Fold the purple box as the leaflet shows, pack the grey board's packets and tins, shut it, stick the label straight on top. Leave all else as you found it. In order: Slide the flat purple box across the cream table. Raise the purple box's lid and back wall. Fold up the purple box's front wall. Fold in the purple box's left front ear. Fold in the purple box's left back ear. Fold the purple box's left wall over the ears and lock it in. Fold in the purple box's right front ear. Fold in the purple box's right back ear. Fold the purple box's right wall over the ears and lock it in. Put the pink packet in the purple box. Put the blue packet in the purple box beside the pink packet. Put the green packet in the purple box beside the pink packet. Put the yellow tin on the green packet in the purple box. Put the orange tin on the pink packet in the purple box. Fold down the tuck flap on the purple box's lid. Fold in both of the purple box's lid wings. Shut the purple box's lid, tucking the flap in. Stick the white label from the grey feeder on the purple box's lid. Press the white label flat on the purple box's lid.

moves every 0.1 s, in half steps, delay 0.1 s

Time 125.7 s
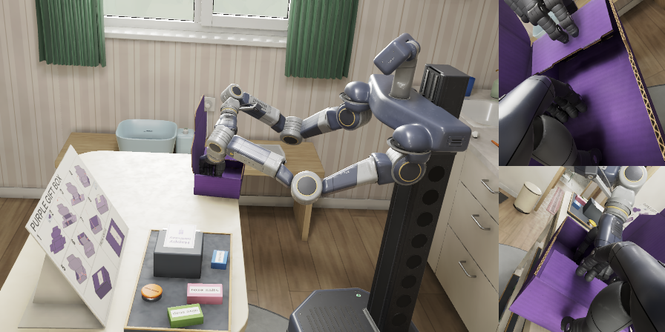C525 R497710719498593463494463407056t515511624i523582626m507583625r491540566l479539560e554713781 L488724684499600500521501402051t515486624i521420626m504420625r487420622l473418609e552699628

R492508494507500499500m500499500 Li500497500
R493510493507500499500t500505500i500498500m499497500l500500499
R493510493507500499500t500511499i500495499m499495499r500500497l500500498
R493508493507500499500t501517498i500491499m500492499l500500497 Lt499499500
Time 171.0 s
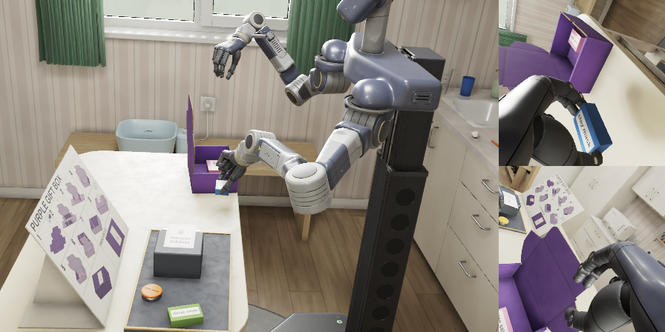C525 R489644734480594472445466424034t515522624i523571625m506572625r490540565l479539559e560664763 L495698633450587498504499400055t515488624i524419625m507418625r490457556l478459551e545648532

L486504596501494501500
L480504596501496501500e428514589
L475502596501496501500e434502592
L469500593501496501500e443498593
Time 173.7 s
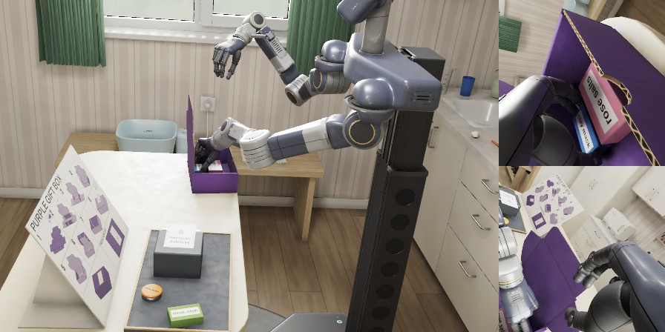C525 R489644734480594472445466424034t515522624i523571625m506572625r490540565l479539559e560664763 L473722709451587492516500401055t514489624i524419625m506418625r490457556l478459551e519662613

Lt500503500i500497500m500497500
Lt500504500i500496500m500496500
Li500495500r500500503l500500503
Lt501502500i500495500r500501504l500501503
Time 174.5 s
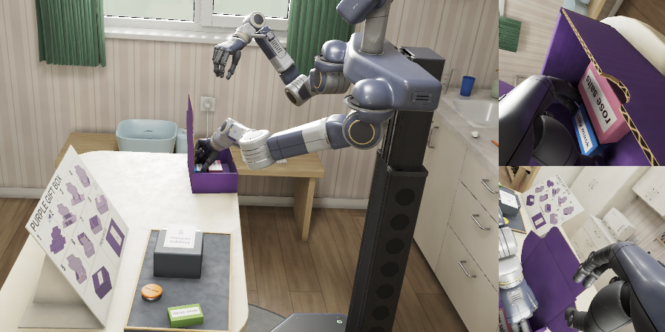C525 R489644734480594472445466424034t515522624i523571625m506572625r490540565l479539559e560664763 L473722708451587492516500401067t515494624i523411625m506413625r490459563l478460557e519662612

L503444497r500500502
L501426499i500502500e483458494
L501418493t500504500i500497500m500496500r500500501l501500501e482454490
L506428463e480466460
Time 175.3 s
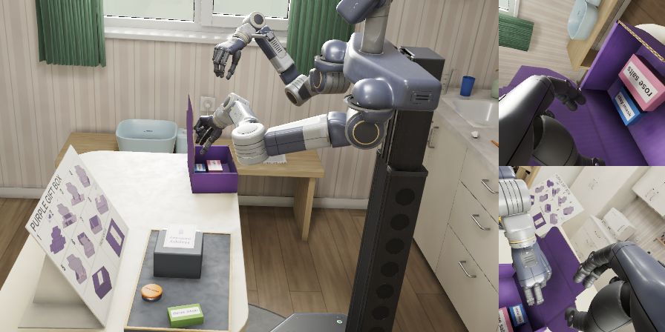C525 R489644734480594472445465424034t515522624i523571625m506572625r490540565l479539559e560664763 L474697696451587492517501401074t515497624i523409625m506409625r490459566l479460559e513652596

L514494393
L514494393500498497500
L516492391
L516492391e535490402
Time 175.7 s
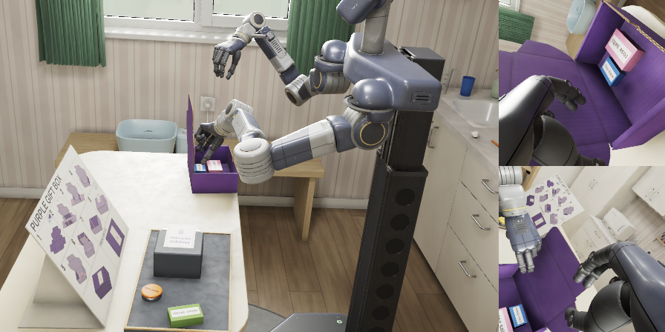C525 R489644734480594472445465424034t515522624i523571625m506572625r490540565l479539559e560664763 L477695672452587492518501402074t515498624i523409625m506409625r490459566l479461559e516654573

L514492393499500496500e541484405
L514492393499498496500e548486412
L514492393e558486411
L514492393e565482415
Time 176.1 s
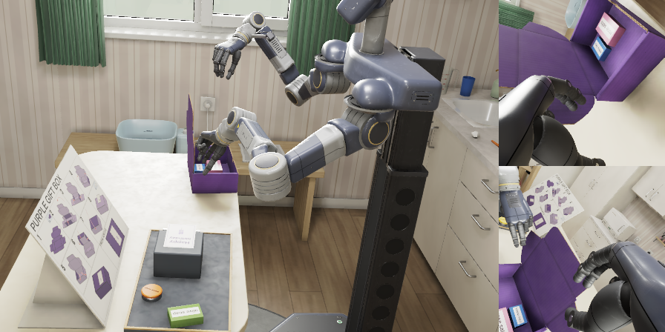C525 R489644734480594472445465424034t515522624i523571625m506572625r490540565l479539559e560664763 L479693651453588492518500402074t515498624i523409625m506409625r490459566l479461559e526653552

L514492393500498497500
L514494393
L511494393500498497500
L509498393500498497500e582482446
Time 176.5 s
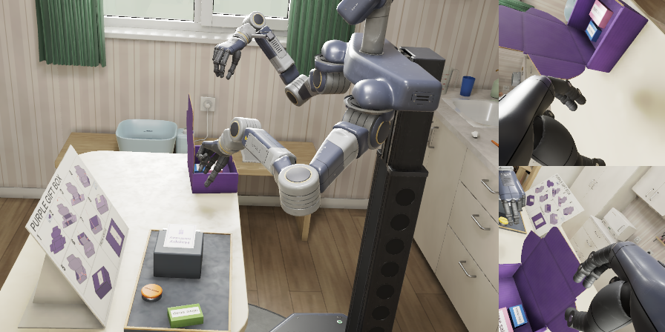C525 R489644734480594472445465424034t515522624i523571625m506572625r490540565l479539559e560664763 L482690625454589491519500402074t515498624i523409625m506409625r490459566l479461559e543651534

L506502393500498497500e582484455
L503508393501498496500
L500510393501498496500
L499514394499496496500
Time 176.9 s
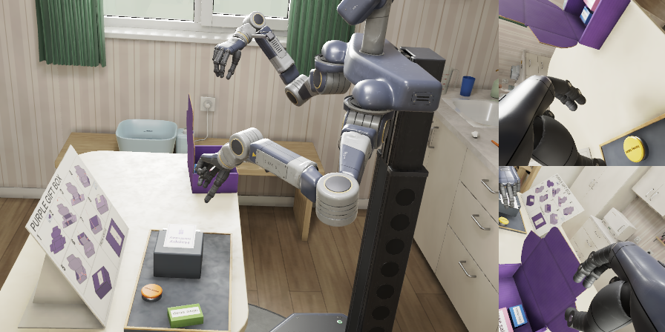C525 R489644734480594472445465424034t515522624i523571625m506572625r490540565l479539559e560664763 L484690601456590491521501402074t515498624i523409625m506409625r490459566l479461559e562650524

L499516394499496496500e552502490
L499516394501498496500e547502493
L499516394501498496500e538504496
L497516395499496496500e527506499
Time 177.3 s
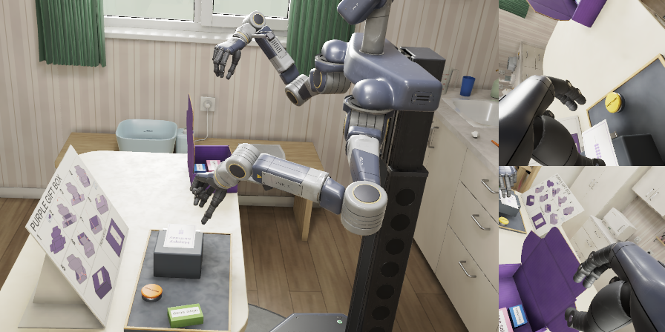C525 R489644734480594472445466424034t515522624i523571625m506572625r490540565l479539559e560664763 L483693578459591491523501403074t515498624i523409625m506409625r490459566l479461559e575653522

L496516394499496496500e518502499
L499516394500496497500e510498499
L499518394500496497500e504496499
L497516395500498497500e493494499
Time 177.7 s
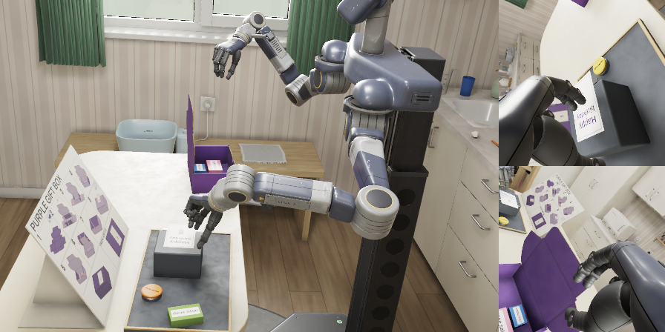C525 R489644733480594472445466424034t515522624i523571625m506572625r490540565l479539559e560664763 L482696557462592490525500403074t515498624i523409625m506409625r490459566l479461559e581654522

L497516395500498494500e484490499
L497516395500496494500e476488499
L497516395500496497500e470486499
L497514395500496497500e462480499
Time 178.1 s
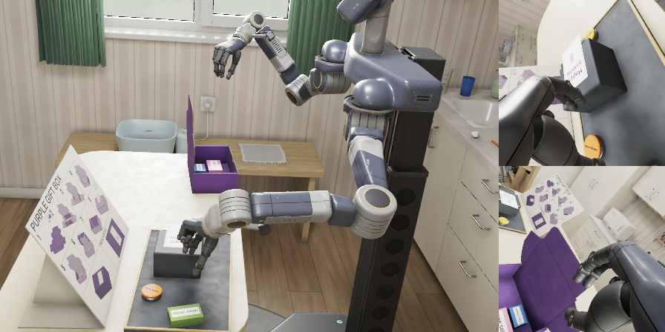C525 R489644733480594472445466424034t515522624i523571625m506572625r490540565l479539559e560664763 L481699533465593491527501404074t515498624i523409625m506409625r490459566l479461559e578654522

L499514402
L500510441499498499500
L501504482499498499500
hold
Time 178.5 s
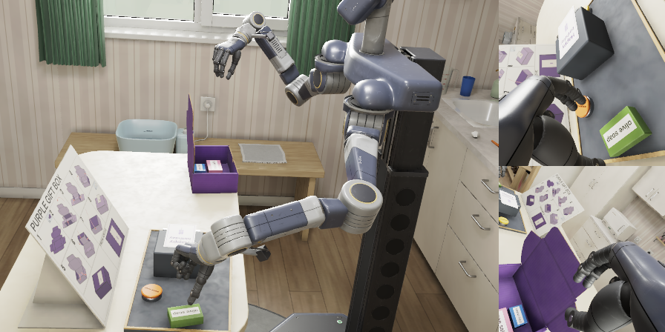C525 R489644733480594472445466424034t515522624i523571625m506572625r490540565l479539559e560664763 L480702511467594491529501404074t515498624i523409625m506409625r490459566l479461559e570652522

L503500500
hold
L503506500t500499500i500501500m500501500
L500522500t500494500i500503500m500503500
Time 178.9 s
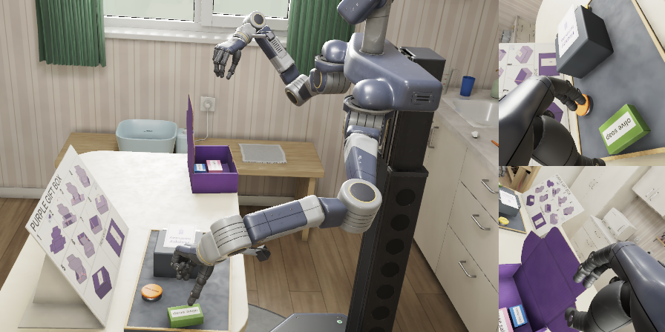C525 R489644733480594472445466424034t515522624i523571625m506572625r490540565l479539559e560664763 L481702511467594490530500405074t515498624i523409625m506409625r490459566l479461559e570651522

L499540501t500499500i500501500m500501500
L500548503500498500500t500499500i500501500
L500550503t500501500
L501550501
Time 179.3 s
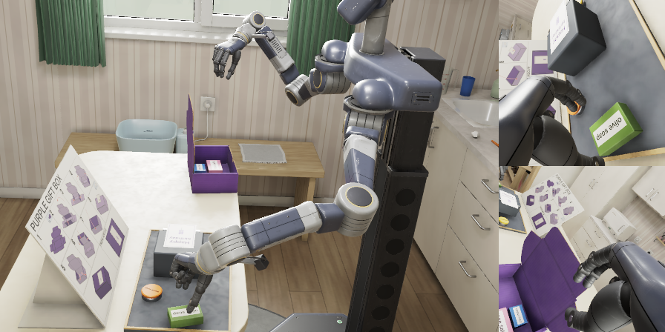C525 R489644733480594472445466424034t515522624i523571625m506572625r490540565l479539559e560664763 L480710511467594490530500405070t515495624i523410625m506411625r490459566l479461559e569655524

L501548501e490506504
L501536499e492502503
L501522499
L501512501
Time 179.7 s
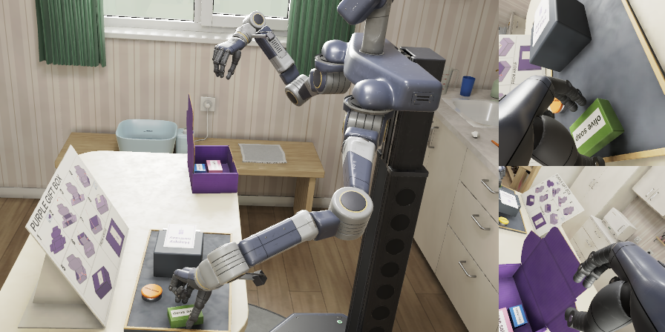C525 R489644733480594472445466424034t515522624i523571625m506572625r490540565l479539559e560664763 L480719511468594490531500405070t515495624i523411625m506410625r490459566l479461559e567658525

hold
hold
Lt500496500i500505500m500504500
Lt500495500m500505500
Lt500495500i500505500m500505500
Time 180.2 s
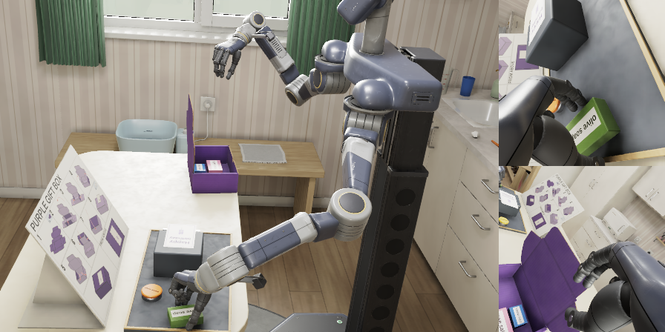C525 R489644733480594472445466424034t515522624i523571625m506572625r490540565l479539559e560664763 L480721511467594490530500405068t515495624i523412625m506411625r490459566l479461559e567659526

Lt500495500i500505500m500505500
Lt500496500i500505500m500505500
Lt500496500i500505500m500505500
Lt500496500i500505500m500505500
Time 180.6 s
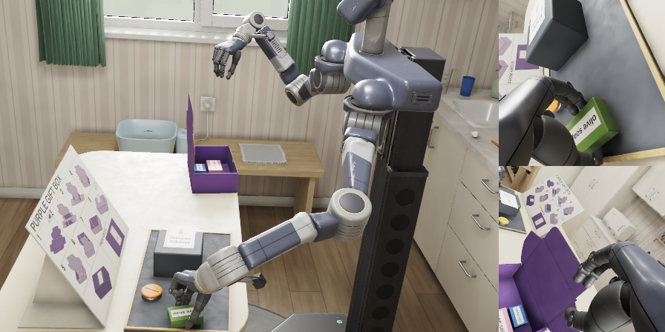C525 R489644733480594472445466424034t515522624i523571625m506572625r490540565l479539559e560664763 L480721511467594490531500405055t515488624i523419625m506418625r490459566l479461559e567659526

Lt500496500i500505500m500505500
Lt500496500i500505500m500505500
Lt500496500i501500500m500505500
Li500501500m500501500
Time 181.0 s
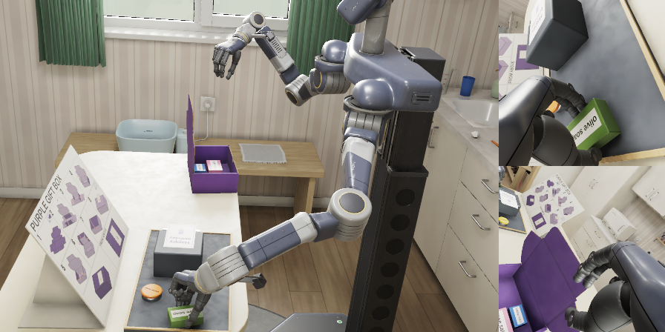C525 R489644733480594472445466424034t515522624i523571625m506572625r490540565l479539559e560664763 L480721511467594490531500405046t515485625i524424625m506424625r490459566l479461559e567659526

Lt500490499i500504500m500503499r500500498l500499498
Lt501483497i499508499m500507498r500500497l501500497
Lt501483497m500508498r500500497l501500497
Lt501482496i499510498m500510497r500500497l501499497
Lt501482497r500500497l500500498
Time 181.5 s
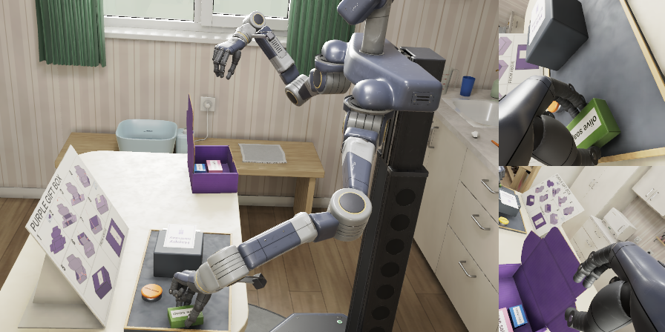C525 R489644733480594472445466424034t515522624i523571625m506572625r490540565l479539559e560664763 L480721511467594490531500405043t515483624i524425626m506424625r490460563l479461556e567659526

Lr500500497l500500498
Lr500500497l500500498
hold
Lr500499498l500499498
L503490500
L503472500
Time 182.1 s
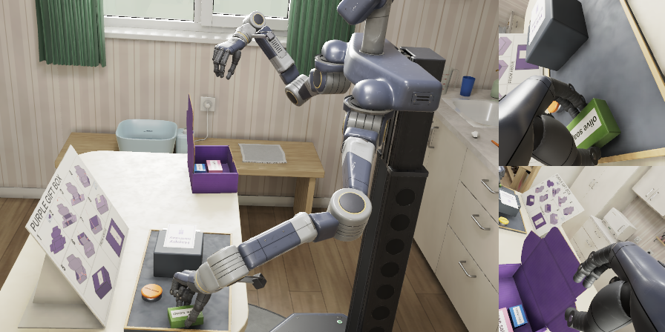C525 R489644733480594472445466424034t515522624i523571625m506572625r490540565l479539559e560664763 L480721511467594490531500405043t515483624i524425625m507425625r490459558l479460553e567659526

L501440499m499509498r499499499l500499499
L501412504
L504410524500494500500e531458480
L507424549500488500500r500499499
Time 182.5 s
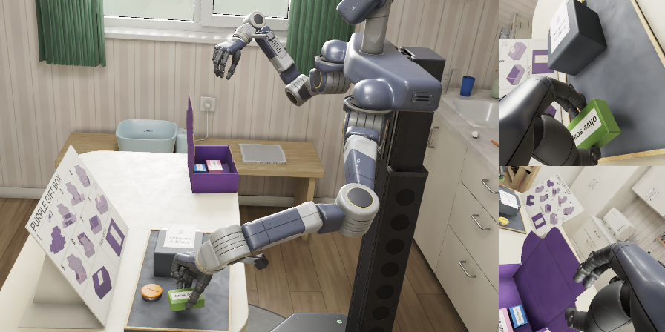C525 R489644733480594472445466424034t515522624i523571625m506572625r490540565l479539559e560664763 L480708511467594489531500405043t515483624i524425625m506425625r490458557l478459551e570655523

L510454575500484500500
L510482595500480500500e552500496
L511498605501476501500e545498497
L513500606501476501500e537494497
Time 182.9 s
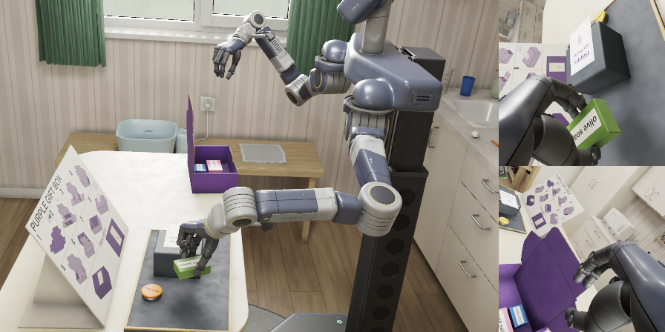C525 R489644733480594472445466424034t515522624i523571625m506572625r490540565l479539559e560664763 L482697529470594484544499410043t515483624i524425625m506425625r490457556l478459551e581652521

L513500606501478501500e520490497
L513502603503478500500e507482496
L513502603501476499500
L513502603500476500500
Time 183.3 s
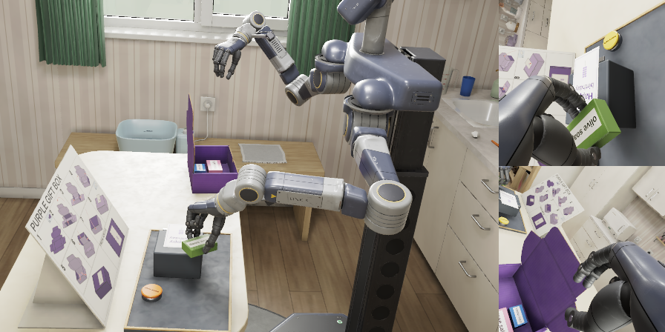C525 R489644733480594472445466424034t515522624i523571625m506572625r490540565l479539559e560664763 L484697550472594480558500418043t515483624i524425625m506425625r490457556l478459551e586650520

L511502605501476501500
L513502603503476500500
L513502603501476499500
L511502602500476500500
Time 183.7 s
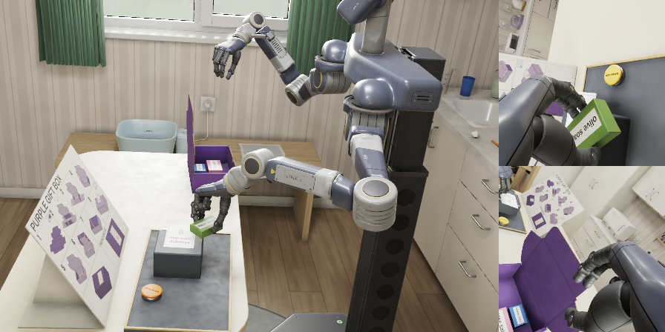C525 R489644733480594472445466424034t515522624i523571625m506572625r490540565l479539559e560664763 L487697575477594475573500431043t515483624i524425625m506425625r490457556l478459551e579648520

L510502600500476503500
L510500600501476501500e395530542
L511500602500476500500
L511502602500476500500
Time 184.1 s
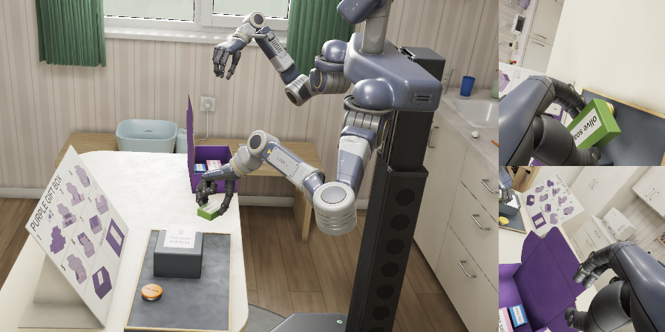C525 R489644733480594472445466424034t515522624i523571625m506572625r490540565l479539559e560664763 L489697598482594471584500446043t515483624i524425625m506425625r490457556l478459551e560657527

L511502602500474500500
L511502602500476500500e390514605
L511502602500476500500e401508613
L513502600500476500500e415506624
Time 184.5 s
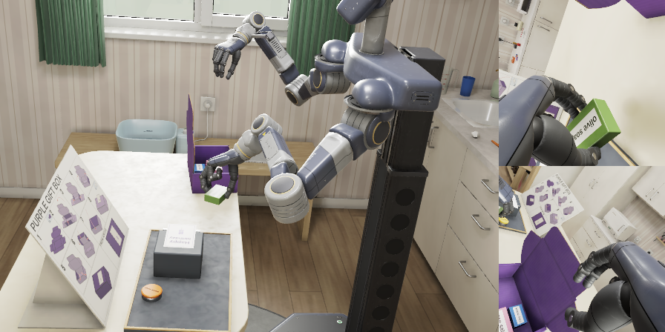C525 R489644734480594472445466424034t515522624i523571625m506572625r490540565l479539559e560664763 L492697621487594468593500462043t515483624i524425625m506425625r490457556l478459551e535663546

L511504602500478500500e432504630
L508502602499478501500e448500632
L501502600499478501500e460494630
L494504602501478501500e473488626
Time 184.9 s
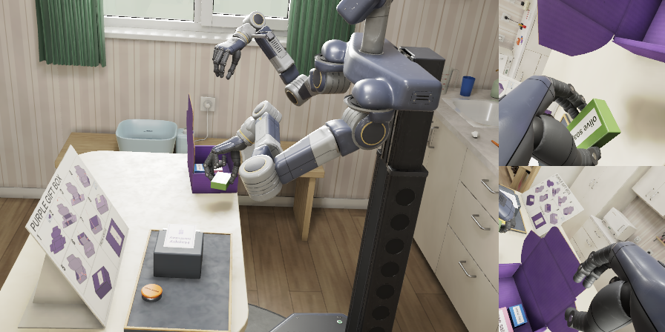C525 R489644734480594472445466424034t515522624i523571625m506572625r490540565l479539559e560664763 L494698644493594466598500480043t515483624i524425625m506425625r490457556l478459551e520664575

L487504600501476501500e484482623
L483502599500476500500e494476622
L480502599501478501500e504472617
L482504598501478501500e514468616
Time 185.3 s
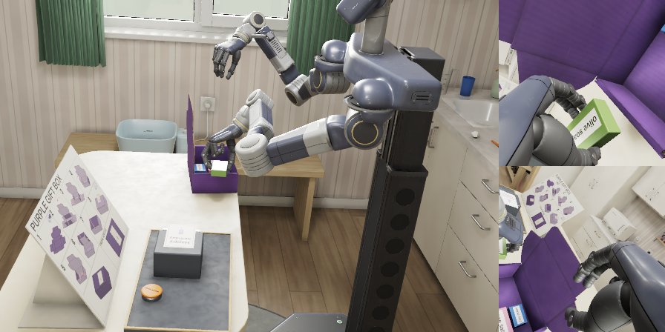C525 R489644734480594472445466424034t515522624i523571625m506572625r490540565l479539559e560664763 L490698666500594465600499499043t515483624i524425625m506425625r490457556l478459551e517661602

L482512595501480501500e527468615
L483524588501482501500e538472609
L487552561501486501500e540488579
L494580531
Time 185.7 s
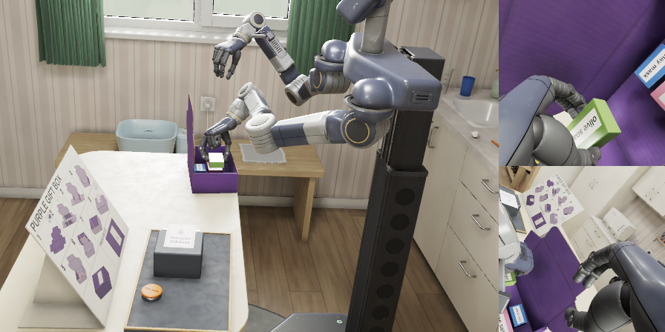C525 R489644734480594472445466424034t515522624i523571625m506572625r490540565l479539559e560664763 L487703687506594465599499515043t515483624i524425625m506425625r490457556l478459551e523656628

L496584510503498503500
L499570499
L500550497
L501532499
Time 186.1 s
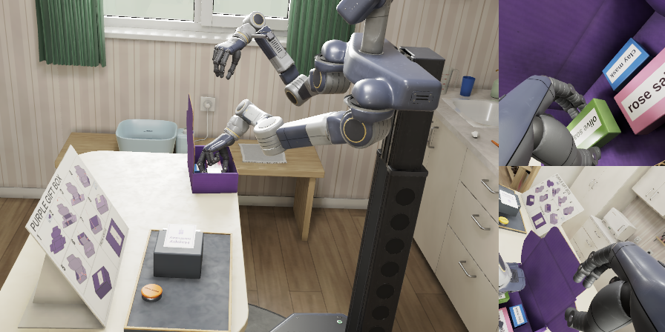C525 R489644734480594472445466424034t515522624i523571625m506572625r490540565l479539559e560664763 L486719689506594466599500517043t515483624i524425625m506425625r490457556l478459551e529660635

L501520499
L501512499
L501506499
hold
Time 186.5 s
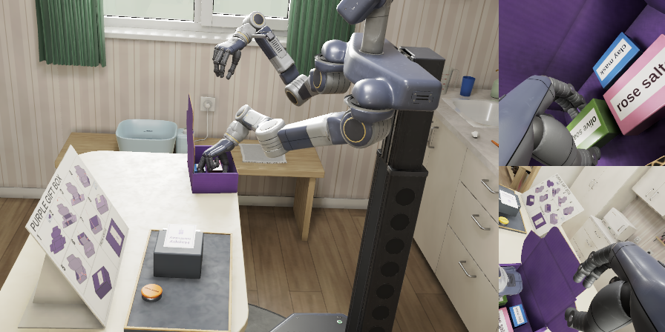C525 R489644734480594472445465424034t515522624i523571625m506572625r490540565l479539559e560664763 L486722689505594466599500517043t515483624i524425625m506425625r490457556l478459551e531662635

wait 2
Lt501490499i500505500m500505499
Lt500499500i500501500m500501500
Lt500501500i500499500m500499500
Lt500502500i500497500m500497500
Lt500503500i500496500m500496500
Lt500504500i500495500m500495500r500501502l500501501
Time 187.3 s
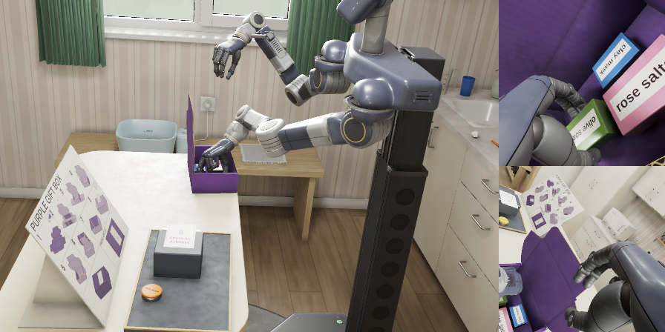C525 R489644734480594472445465424034t515522624i523571625m506572625r490540565l479539559e560664763 L486723689505594466599500517046t514485624i524424626m506424625r490457556l478459551e531662635

Lt501502500l500501503
Lr500502506
L501498499r500501504l501501505
L501490499
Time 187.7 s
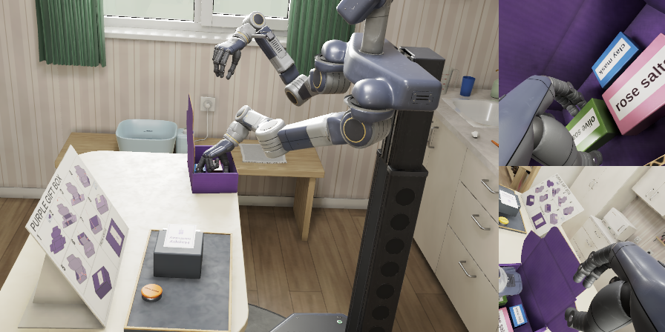C525 R489644734480594472445465424034t515522624i523571625m506572625r490540565l479539559e560664763 L486723689505594466599500517055t515488625i524419626m506419625r490459558l478460553e531662635

L501476499r500500502l500500503
L501456499r500500502l500500502
L503436497r500500502
L503422497r500500502l501500501
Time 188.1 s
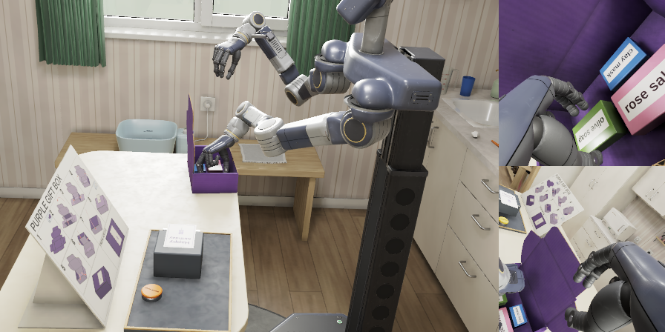C525 R489644734480594472445465424034t515522624i523571625m506572625r490540565l479539559e560664763 L486719689505594466599500516055t515488624i524419626m506418625r490460563l478460557e529660634

L504422484499502499500t500507500i500492500m500492500r500500502l501500501e473464482
L511438455499508499500r500500502e460482443
L517460426500514500500t500506500e456506414
L521482408500518500500e465522397
